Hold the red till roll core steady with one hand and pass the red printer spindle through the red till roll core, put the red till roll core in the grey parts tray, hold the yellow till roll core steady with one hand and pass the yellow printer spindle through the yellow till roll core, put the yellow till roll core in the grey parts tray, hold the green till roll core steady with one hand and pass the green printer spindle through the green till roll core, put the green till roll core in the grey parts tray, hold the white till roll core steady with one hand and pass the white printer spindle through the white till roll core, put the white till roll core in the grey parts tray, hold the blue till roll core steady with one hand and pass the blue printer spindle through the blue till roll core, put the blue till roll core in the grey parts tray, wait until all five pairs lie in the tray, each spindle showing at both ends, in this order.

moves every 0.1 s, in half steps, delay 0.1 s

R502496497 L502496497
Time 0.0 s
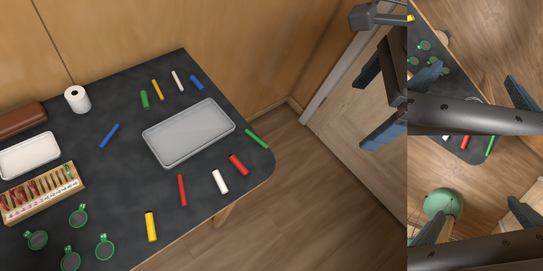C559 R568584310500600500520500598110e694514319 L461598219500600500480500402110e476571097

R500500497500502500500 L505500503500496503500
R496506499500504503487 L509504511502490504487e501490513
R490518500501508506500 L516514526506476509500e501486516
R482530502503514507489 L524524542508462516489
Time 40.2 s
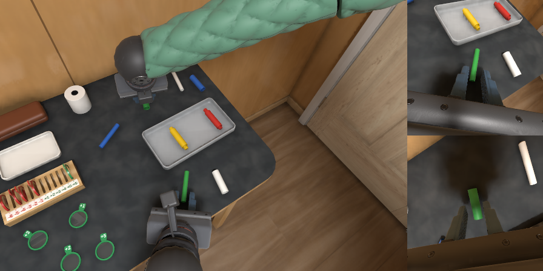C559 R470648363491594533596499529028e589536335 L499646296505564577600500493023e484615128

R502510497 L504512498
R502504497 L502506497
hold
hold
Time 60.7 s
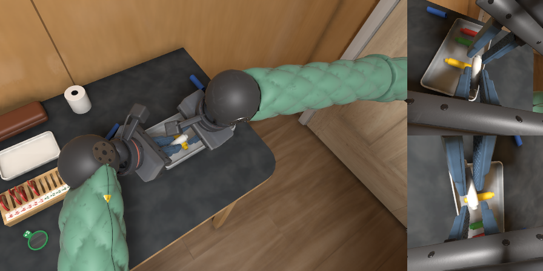C559 R500637328468593521438463569022e637605350 L493635322556564552568500427016e501607172

R509496504
R516494512 L502496497500498500500
R524494517500500500508 L501496498500496500500
R526496519500498500500 L498498499500484500500
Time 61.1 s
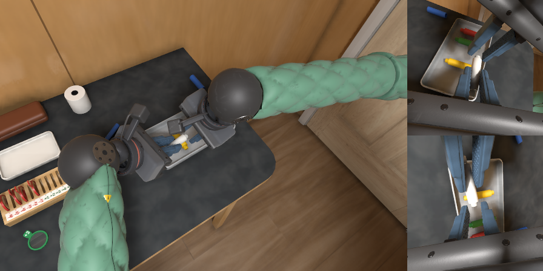C559 R501637330468593521438463569022e640602350 L493635322556564552568500427016e501607172

R522496513498496499520 L499502502500470500500
R521496512497496498500 L495506504502454501500
R521496512496494499500 L491506506502442501500
R522496513496494499500 L490506507500438500500
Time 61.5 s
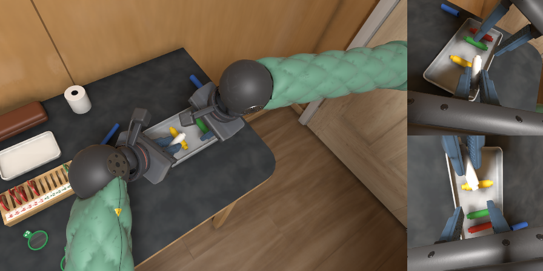C559 R506636333469593519436465568042e646594351 L493637323544564563582500442016e497609164

R522494513494494498500 L493506507500440500500e479448481
R522496513494494498500 L494508505500444500500
R521496512496494499503 L492506504500448500500e497460508
R519496511496494499500 L495506504500452500500e506484519
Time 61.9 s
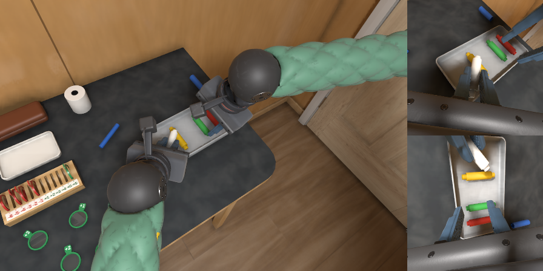C559 R510636337469594514432468566042e652585351 L490639325513564576599500483016e490597156

R519496511495494497500 L495506504500450500500e511488523
R522496513495494497500 L494504505500446500500
R525496513494494498500 L494506505500442500500
R527494514494494498500 L494502505500442500500
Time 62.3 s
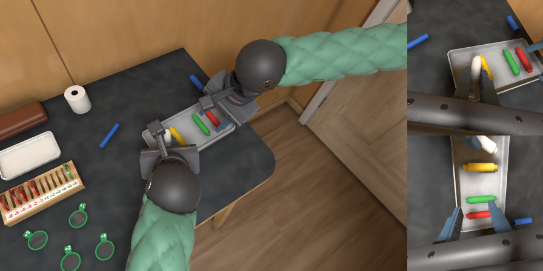C559 R514637340470595509429471564045e656577350 L488641326485564575598500520016e491592159

R528494515494492498500 L492504504500448500500
R529496518494492498500 L493508503500460500500
R529496518492492497500 L494514501499474502500
R528496515492492497500 L497518500499486502500
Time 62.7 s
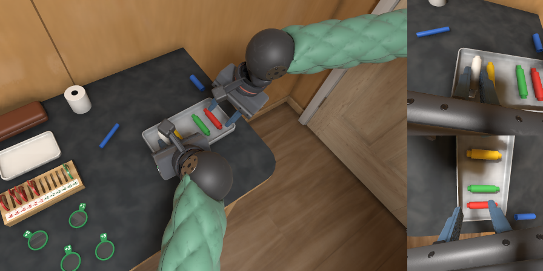C559 R520636344471596503425475562045e661566349 L487643328459564565585500553016e496595166

R527494517494492498500 L498520499
R526494516496494499500 L502518497
R522494513497496498500 L502516497
R517496507497496498500 L502510497
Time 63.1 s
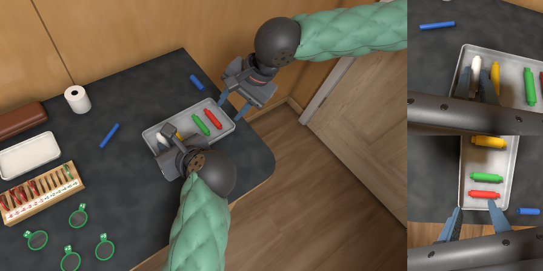C559 R525636348472596497422480559045e665558347 L486647328455564562581501558016e497598168

R512498504 L501504498
R506496502 L501500498500500500515
L502498497500500500507
hold
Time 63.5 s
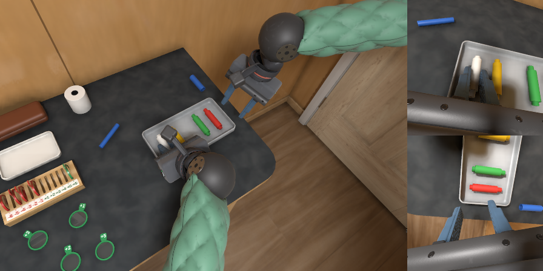C559 R528636349474596495420481558045e667556346 L486649328455564562581501558022e497599169

R502496497
hold
hold
R492496497 L501488498
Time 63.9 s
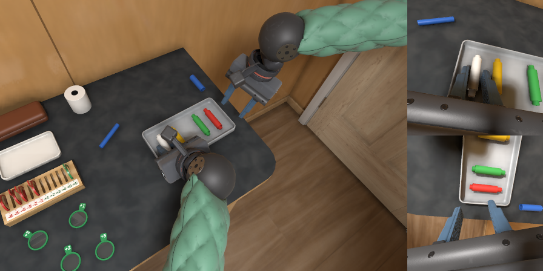C559 R528636349474596495420481557045e667556346 L486650328455564562581501558023e497599169

R482496494498498499500 L501476498
R461496489497496498500 L501462498500502500500e505482511
R443496487497494498500 L501454496500504500507e501478506
R431498483495494497500 L494458491500510500500e495482497
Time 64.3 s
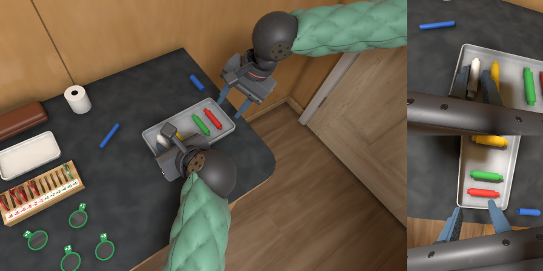C559 R523636348474596493419483556045e663563348 L486646328455564562581501558023e497596168

R424498483494494498500 L488470486501514498500e490490486
R418496481494494498500e393664502 L481480482501522498520
R413496480495492497500e378646492 L477488474500534500500
R409496477495492497500 L470494466500540500500
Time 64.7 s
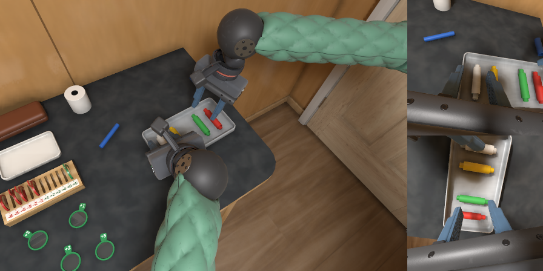C559 R508636346477596487417487553045e647593351 L484640326462564567587500549043e493592163

R413496477495494497500 L464496465500544500500
R418494481495494497500 L464494465500546500500
R424496483495494497500 L465494463501544498500
R422500482497494498500 L465496463501544498500
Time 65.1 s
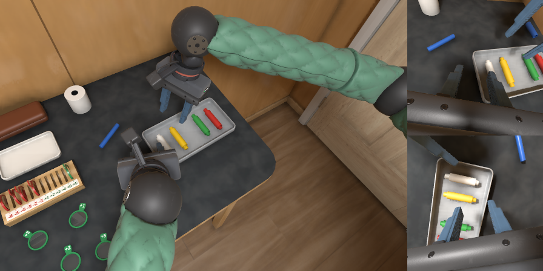C559 R489636342481596482413492549045e622613347 L476639320484565575598501520043e488590152

R424502483497494498500 L464498465500542500500
R421506483495494497500 L463498462502544501500
R412514479495494497500 L460496457500548500500
R406518477497492498500 L456498454501548498500
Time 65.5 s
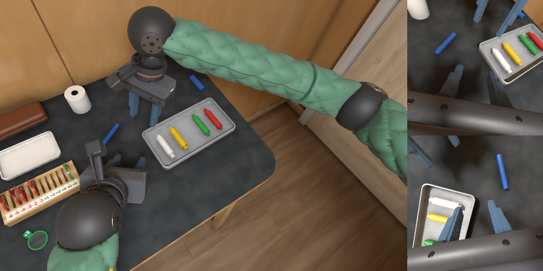C559 R471637339484596477411496545045e601621341 L468639312509565576599500488043e486600145

R420518482497494498500 L465498460503540500500
R439516486 L474498467502528501500
R463510491500500500500 L485494480502514501500
R482504494 L494494488500506500500
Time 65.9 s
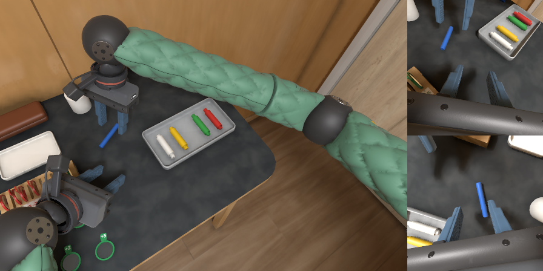C559 R454642335488596473409500541045e582623333 L459640304531564571592500460043e488607146

R492498497 L497496493
L500496497
R501496498
hold
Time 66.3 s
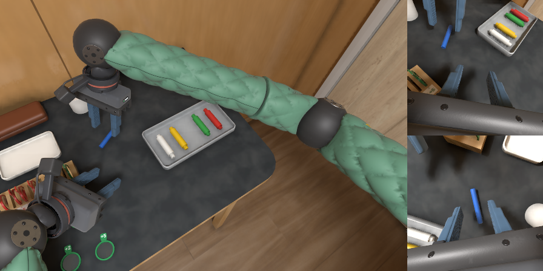C559 R451643334488596474409500541045e579624332 L458640303533564570591499458043e488608146

hold
hold
R503494500
L503494500
hold
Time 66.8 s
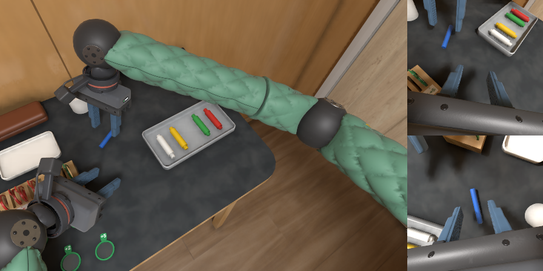C559 R451643335488596474409500542045e579624332 L458640303533564570591499458043e488608146

R503496500
hold
R501496498500498500490
R502500497
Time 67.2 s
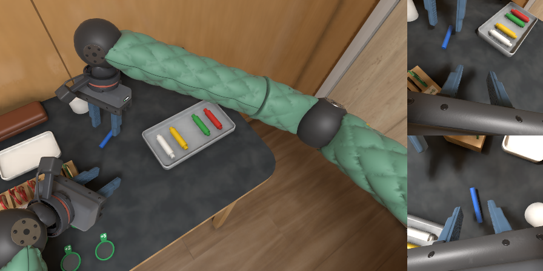C559 R451643335488596474409500541045e579624332 L458639303533564570591499458043e488608146

R502506497500500500486
R503516500
R503524500
R501528498
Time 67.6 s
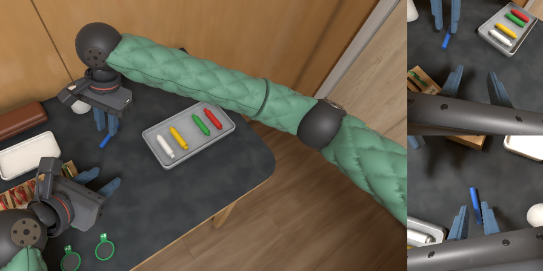C559 R451646335488596474409500541023e579624332 L458639303533564570591499458043e488608146

R501524498
R501514498
R501506498
hold
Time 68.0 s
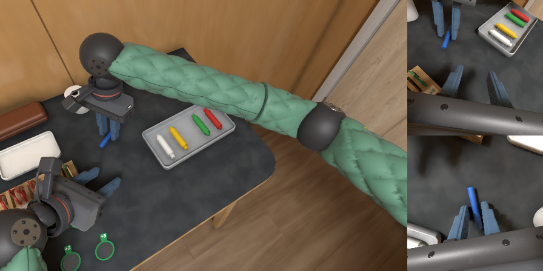C559 R451651335488596473409500541023e580627331 L458640303533564570591499458043e488608146

hold
R502496497500500500477
hold
hold
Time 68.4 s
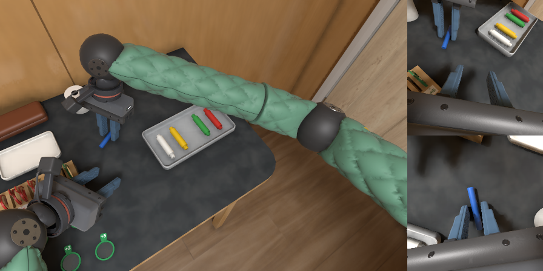C559 R451652335488596473409500541012e580627331 L458639303533564570591499458043e488608146

R501494498
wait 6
R501496496
hold
hold
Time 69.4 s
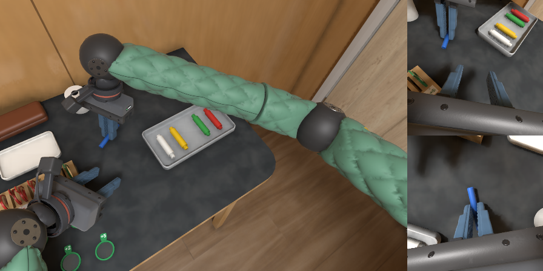C559 R451652335488596473409500541010e580627331 L458639303533564570591499458043e488608146

hold
R503488500
R501478498
R502462497
R505452493
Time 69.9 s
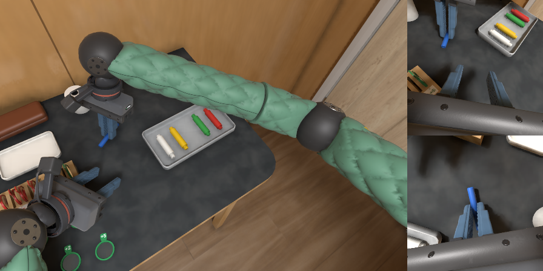C559 R451650335488596473409500541010e580626331 L458640303533564570591499458043e488608146

R514454483
R525468469e505496503
R538482451
R547492438
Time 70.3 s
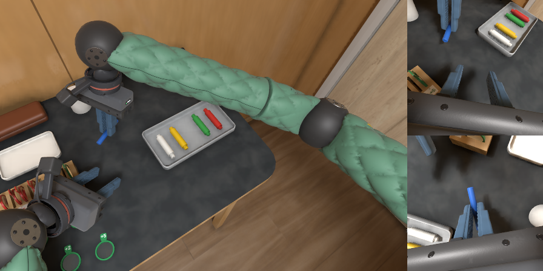C559 R453642331488596474409500541010e581624333 L458639303533564570591499458043e488608146

R551500431
R551506435
R540518447498500499500
R529526462
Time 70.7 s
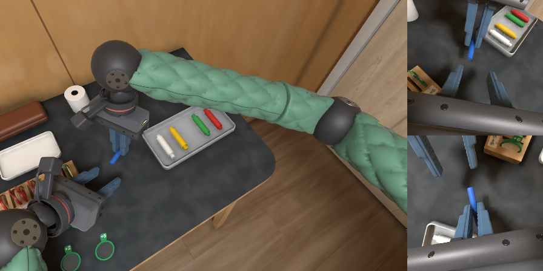C559 R463642318488596474409499541010e591627336 L458639303533564570591499458043e488608146

R516528477
R507526490
R501520496
R502514497 L502496497
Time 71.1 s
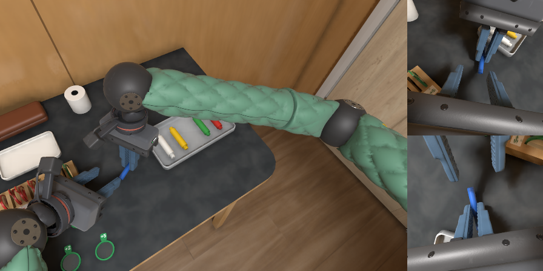C559 R467649313488596473409500541010e595630336 L458640303533564570591499458043e488608146

R502506497
R501502498500500500514
R501498498500500500510
hold
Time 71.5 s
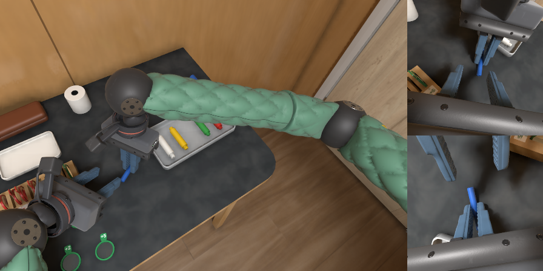C559 R467651313488596473409500541010e596631336 L458640303533564570591499458043e488608146

hold
hold
hold
R501488498 L503496500
R501476498
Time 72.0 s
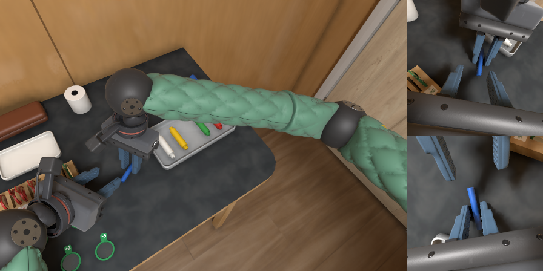C559 R467651313488596473409500541020e596631336 L458640303533564570591499458043e488608146

R503460500500502500500 L506496499
R504450501500504500508 L507496500
R507452510502514501500 L509496501499498502500
R515462523502526501520 L509496501
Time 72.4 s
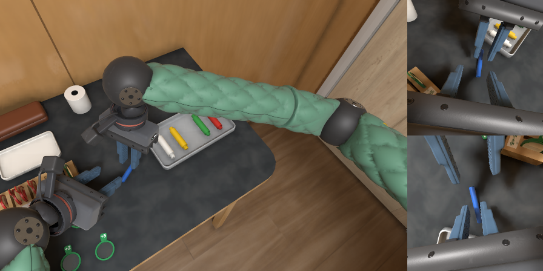C559 R467644314487596473410500544025e595628337 L459640304533564570591499458043e488608147

R525478540499542502500 L510494503
R531490554499556502504 L510496503
R537496565499566502500 L511496505
R543496575499572502500 L509496504
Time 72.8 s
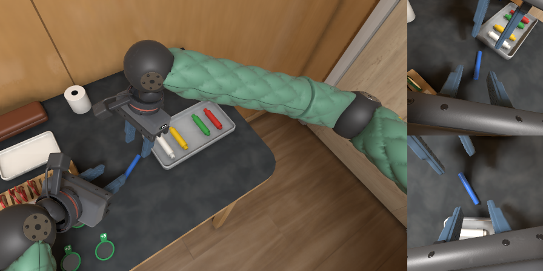C559 R472640323479595479430500571044e603626340 L461640305532565569591500459043e488607147

R546496577499572502500 L510496503
R546496580499574502500e565474519 L509498501
R548496578500574503500 L509500501
R549496579502574501500 L510502503
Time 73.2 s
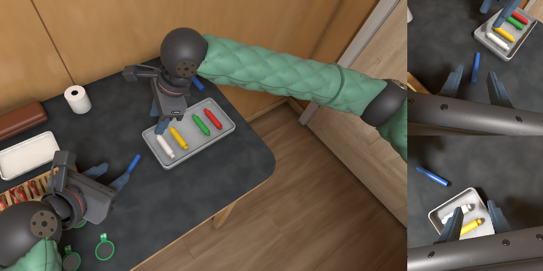C559 R482640341469595493477500597044e620620345 L462640306532565569591500459043e488607148

R551496580500574500500 L510504503
R548496581500574503500 L508506503
R549498579500574503500 L504506501
R552498579502576501500 L506502499
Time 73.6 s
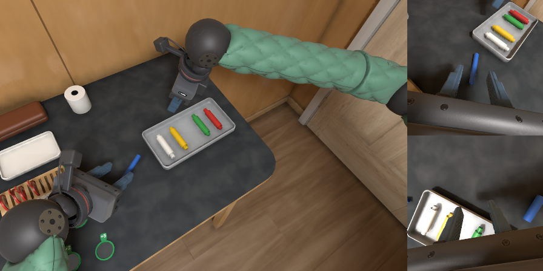C559 R492641358469594511532500595044e633612348 L464642307532565569591500459043e489608148

R553502574502570501500 L504498498
R549506569502562501500
R544504563502550501500
R534506549502536501500
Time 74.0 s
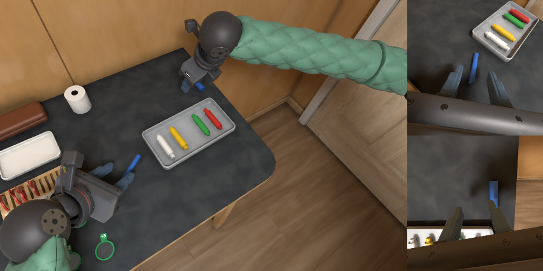C559 R503642374477594524573500568044e640605350 L464642307532565569591500459043e489609149

R524502532503520500500
R514500518501508498500
hold
hold
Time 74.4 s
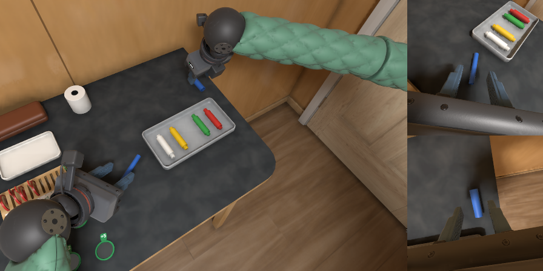C559 R507643381481594528581499558044e643603350 L464642307532565569591500459043e489609148

hold
R504496498
hold
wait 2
R501500498499502502494 L501502496502500501492
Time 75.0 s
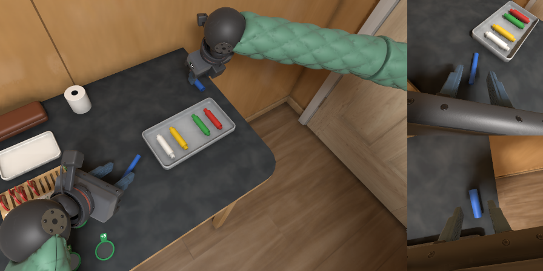C559 R507643381481594528581499558044e643602350 L464642307532565569591500459043e489609149

R501508498500502503485 L500510493502500501480
R503518500 L500520493
R503524500500500500490 L501524496
R503526500 L501526496
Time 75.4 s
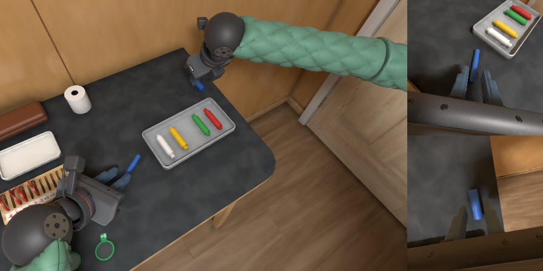C559 R507647381480594528582500558028e643603350 L464646306531564570591500459023e489611148

R504522498 L502522497
R504512498 L502514497
R502504497
L501498498
